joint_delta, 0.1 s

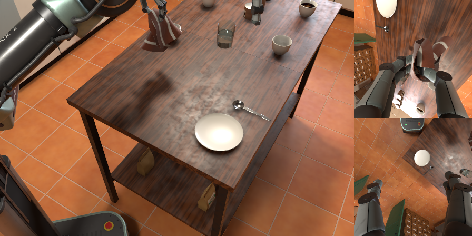R joints 111 -20 5 8 -115 -68, 624 -13 592, 0 0 -100, 0 100 0, 126, tips 0 -75 146, 12 74 147, -12 74 147. L joints 4 65 97 79 -74 -30, 514 463 272, 36 -26 -89, -73 52 -45, 1, tips 0 12 146, 12 -5 148, -12 -6 148. Torso joints 941. Camera 357 -608 951, 13 64 -76, 98 -21 -1

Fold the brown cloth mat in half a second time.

R504500493501503500500 L504525450531495442499t500480491i500515493m500517492
